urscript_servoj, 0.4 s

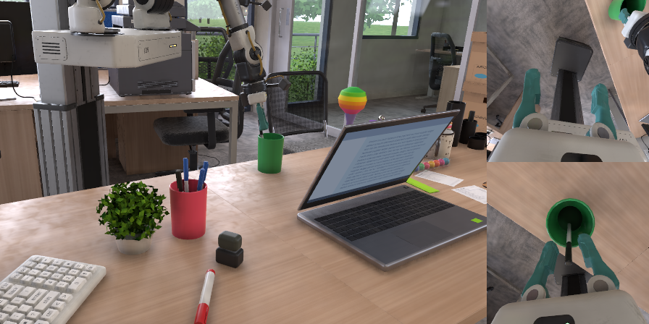R joints -28 55 -6 104 -21 8 39, 468 -30 883, 27 -2 -96, 12 -99 5, 28. L joints -19 2 -8 131 0 47 11, 351 121 1106, 0 0 -100, 0 -100 0, 72. Torso joints 770. Camera 651 -1212 1171, -19 93 -32, 98 21 3
servoj([-0.4935, 0.9521, -0.0989, 1.8210, -0.3703, 0.1415, 0.6740]) # right
rq_move(155) # right
servoj([-0.3291, 0.0307, -0.1328, 2.2945, 0.0043, 0.8172, 0.1935]) # left
rq_move(0) # left
set_torso([0.770])

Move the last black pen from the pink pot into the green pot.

servoj([-0.4215, 0.7166, -0.0659, 2.0011, -0.3796, 0.1870, 0.6103]) # right
servoj([-0.3296, 0.0301, -0.1324, 2.2948, 0.0038, 0.8175, 0.1948]) # left
